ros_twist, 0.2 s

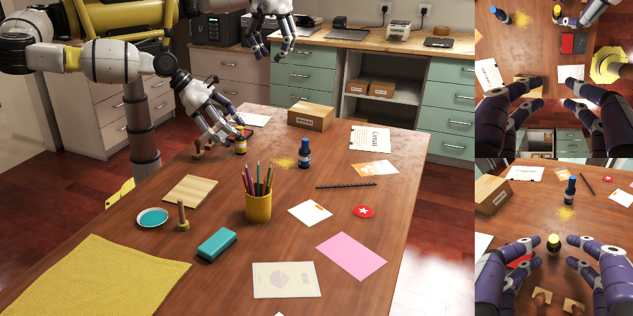R 834 119 87, 44 52 -73, 77 -64 0, 59, tips 29 -42 234, 29 42 235, -29 43 235, -29 -43 235. L 724 363 313, 0 0 -100, -84 -53 0, 50, tips 29 38 235, 29 -38 234, -29 -37 234, -29 38 234. Camera 1994 -514 739, -76 42 -50, 50 86 -3

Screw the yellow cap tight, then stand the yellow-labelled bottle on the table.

right_twist: {linear: {x: -0.007, y: -0.001, z: 0.174}, angular: {x: 0.01, y: -0.02, z: -0.01}}
right_gripper: {position: 0.059}
right_thumb: {thumb_x: 0.000, thumb_y: 0.000, thumb_z: 0.000}
right_index: {index_x: 0.000, index_y: 0.000, index_z: 0.000}
right_middle: {middle_x: 0.000, middle_y: 0.000, middle_z: 0.000}
right_ring: {ring_x: 0.000, ring_y: 0.000, ring_z: 0.000}
left_twist: {linear: {x: 0.000, y: 0.000, z: 0.000}, angular: {x: 0.00, y: 0.00, z: 0.00}}
left_gripper: {position: 0.050}
left_thumb: {thumb_x: 0.000, thumb_y: 0.000, thumb_z: 0.000}
left_index: {index_x: 0.000, index_y: 0.000, index_z: 0.000}
left_middle: {middle_x: 0.000, middle_y: 0.000, middle_z: 0.000}
left_ring: {ring_x: 0.000, ring_y: 0.000, ring_z: 0.000}
